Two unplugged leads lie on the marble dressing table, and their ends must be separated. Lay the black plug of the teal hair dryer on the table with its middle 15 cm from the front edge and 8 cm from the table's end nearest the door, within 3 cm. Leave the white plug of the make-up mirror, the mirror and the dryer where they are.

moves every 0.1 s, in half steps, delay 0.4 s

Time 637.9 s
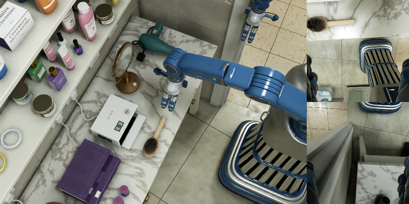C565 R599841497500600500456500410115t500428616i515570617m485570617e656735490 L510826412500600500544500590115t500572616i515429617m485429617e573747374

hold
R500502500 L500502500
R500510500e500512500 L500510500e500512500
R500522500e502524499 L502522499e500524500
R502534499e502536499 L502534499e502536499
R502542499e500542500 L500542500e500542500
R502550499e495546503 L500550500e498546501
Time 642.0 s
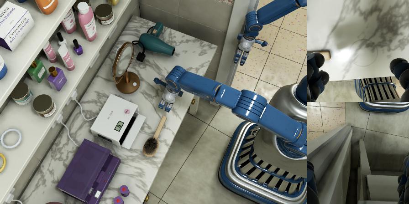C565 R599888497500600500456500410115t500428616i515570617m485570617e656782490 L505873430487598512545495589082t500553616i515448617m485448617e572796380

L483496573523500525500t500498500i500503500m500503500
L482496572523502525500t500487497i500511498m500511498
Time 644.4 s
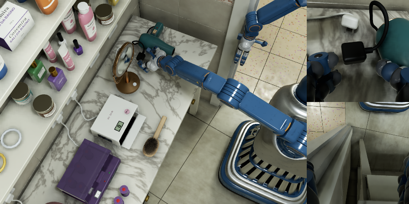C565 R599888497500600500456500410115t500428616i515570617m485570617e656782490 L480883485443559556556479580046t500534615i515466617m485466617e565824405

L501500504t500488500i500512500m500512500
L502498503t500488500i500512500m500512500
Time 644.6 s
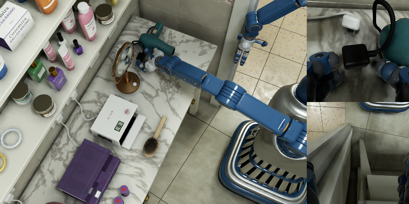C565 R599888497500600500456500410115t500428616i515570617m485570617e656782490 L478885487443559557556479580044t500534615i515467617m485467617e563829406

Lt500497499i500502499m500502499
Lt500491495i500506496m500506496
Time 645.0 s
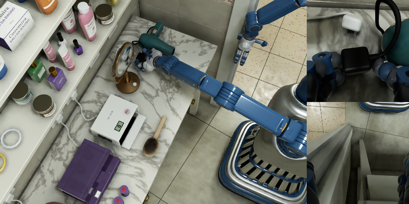C565 R599888497500600500456500410115t500428616i515570617m485570617e656782490 L476887488442559557556479580038t500531616i515470618m485470618e563833408

Lt500483492i500514495m500514495
Li500513495m500513495
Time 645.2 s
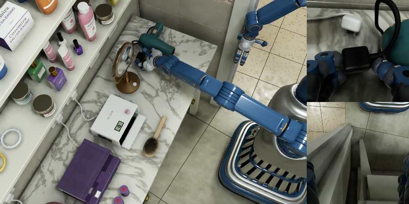C565 R599888497500600500456500410115t500428616i515570617m485570617e656782490 L476887488442559557556479580037t500531618i515471619m485471619e563833408

Lt500482492
L502498499m501512496
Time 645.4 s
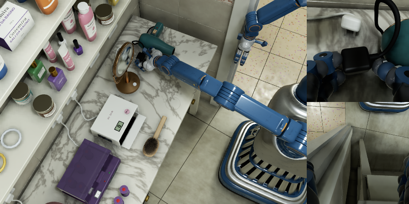C565 R599888497500600500456500410115t500428616i515570617m485570617e656782490 L476887488442559557556479580037t500531616i515471617m485471617e563833408

hold
hold
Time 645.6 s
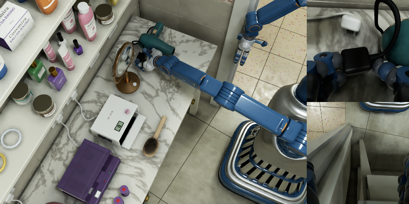C565 R599888497500600500456500410115t500428616i515570617m485570617e656782490 L476887488442559557556479580037t500531616i515471617m484472617e563833408

hold
L507476500
L514456502
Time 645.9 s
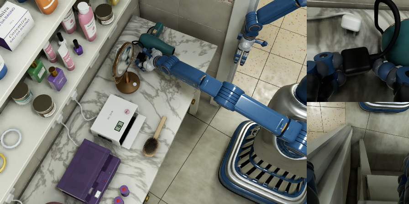C565 R599888497500600500456500410115t500428616i515570617m485570617e656782490 L476887488442559557556479580037t500531616i515471617m484472617e563833408

L522440504497496502500
L529436506493490500500e534440517
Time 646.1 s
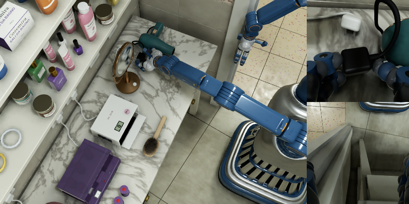C565 R599888497500600500456500410115t500428616i515570617m485570617e656782490 L476887488442559557556479580037t500531616i515471617m484472617e563833408

L541430510488482501500
L549430510485476503500
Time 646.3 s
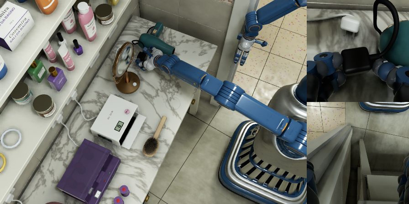C565 R599888497500600500456500410115t500428616i515570617m485570617e656782490 L477884488442559557556479580037t500531616i515471617m484472617e563831407

L552434512485474506500
L554444514485474503500
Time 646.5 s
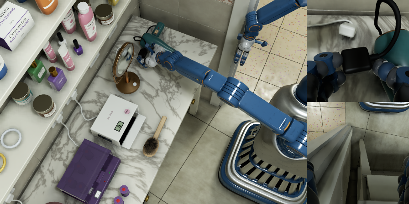C565 R599888497500600500456500410115t500428616i515570617m485570617e656782490 L480877489441560554555480581037t500531616i515471617m484472617e566825408

L554456514485478503500
L552464515488480504500
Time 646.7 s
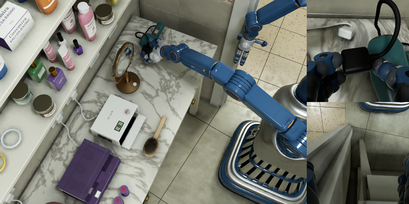C565 R599888497500600500456500410115t500428616i515570617m485570617e656782490 L485870490437562547549484586037t500531616i515471617m484472617e571818412

L546476514492484503500
L537484511494490502500i501512496
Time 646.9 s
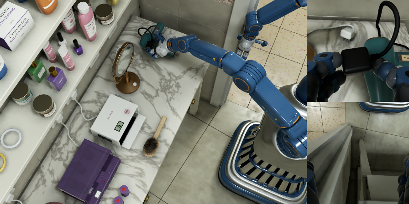C565 R599888497500600500456500410115t500428616i515570617m485570617e656782490 L492862491431564535538492592037t500531616i515471617m484472617e584810420

L521492505496494501500
L508496501498498501500
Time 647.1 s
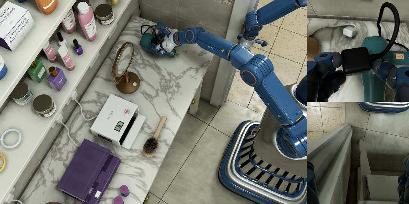C565 R599888497500600500456500410115t500428616i515570617m485570617e656782490 L496859493429564528533496594037t500531616i515471617m484472617e587809422

L503498500
hold
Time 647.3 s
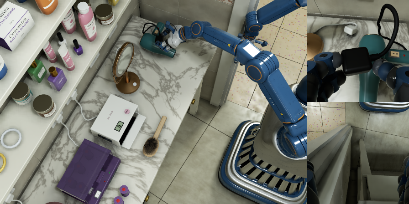C565 R599888497500600500456500410115t500428616i515570617m485570617e656782490 L501857494427564523528498596037t500531616i515471617m484472617e592808426

L503498500
L519502509502504496500
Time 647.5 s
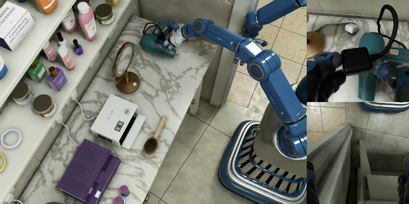C565 R599888497500600500456500410115t500428616i515570617m485570617e656782490 L502856495426564521527500596037t500531616i515471617m484472617e594808427

L536504516503508490500
L544506520505512487500
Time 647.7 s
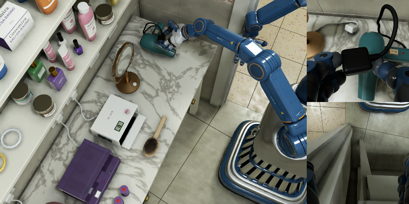C565 R599888497500600500456500410115t500428616i515570617m485570617e656782490 L502856495426564521527500596037t500531616i515471617m484472617e594808427

L545510519506514484500
L543510519506516481500
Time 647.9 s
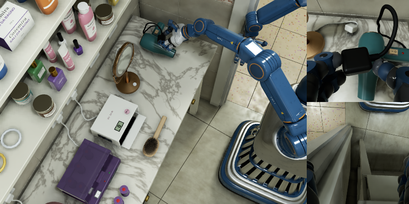C565 R599888497500600500456500410115t500428616i515570617m485570617e656782490 L504857495427565522528499596037t500531616i515471617m484472617e595807427

L542512517507520478500
L542512517507522475500
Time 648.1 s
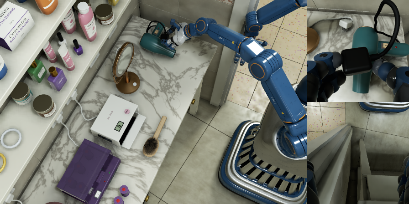C565 R599888497500600500456500410115t500428616i515570617m485570617e656782490 L507857497430567525531497595037t500531616i515471617m484472617e595806426

L542514514508522473500
L539514514508522473500
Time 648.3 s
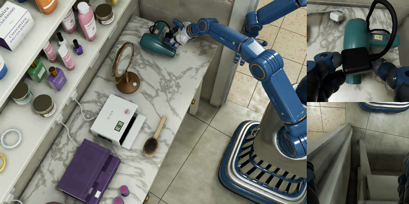C565 R599888497500600500456500410115t500428616i515570617m485570617e656782490 L513859500438572531537491593037t500531616i515471617m484472617e594804424

L536514513509522474500
L535516515509522474500
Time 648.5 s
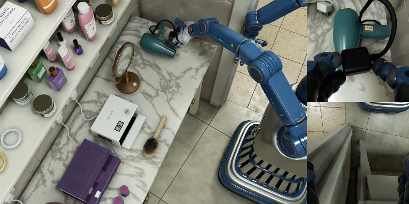C565 R599888497500600500456500410115t500428616i515570617m485570617e656782490 L517860501445575536542487590037t500531616i515471617m484472617e593803422

L534518513508522473500
L532520511508522473500
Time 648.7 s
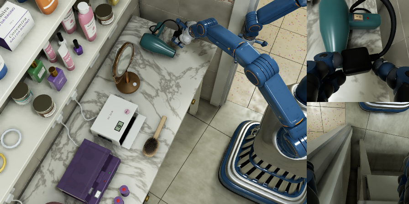C565 R599888497500600500456500410115t500428616i515570617m485570617e656782490 L521862503457580542547480586037t500531616i515471617m484472617e589802419

L531520510509524474500
L531522510509524474500i502513496m502512496
